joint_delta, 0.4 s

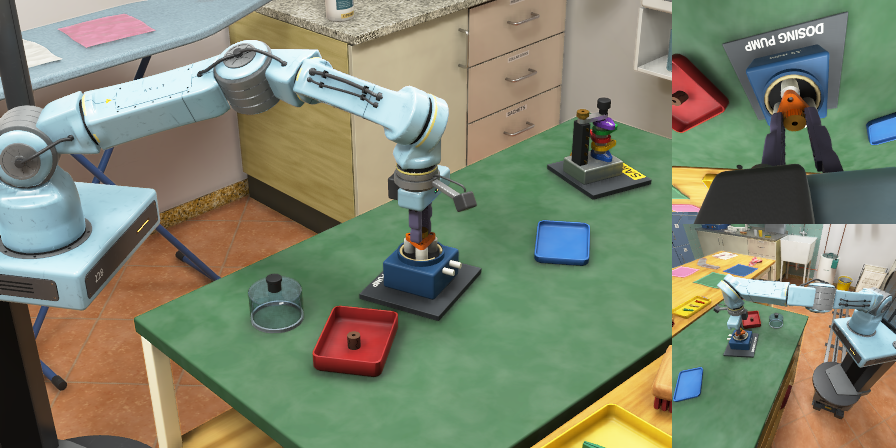R joints -20 73 -71 52 32 105 134, 743 -18 106, 0 0 -100, 25 97 0, 21. Torso joints 562. Base. Camera 1046 -1432 920, -26 84 -48, 96 27 -5

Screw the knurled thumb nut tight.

R499500499502501500504513
